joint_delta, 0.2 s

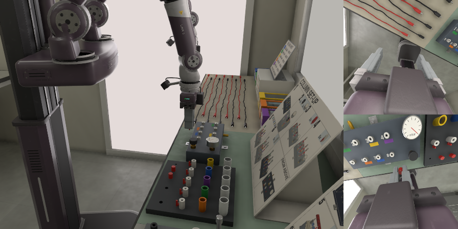R joints -7 29 53 83 -2 16 26, 405 -147 890, 0 -1 -100, -28 -96 1, 11. L joints 5 31 24 98 0 26 -4, 444 220 983, 0 0 -100, 0 -100 0, 94. Torso joints 814. Base. Camera 294 -1039 1297, 5 92 -38, 100 -6 -1

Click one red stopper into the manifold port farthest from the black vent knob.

R434551460439522547545489 L500500500500501500499500 B500500500
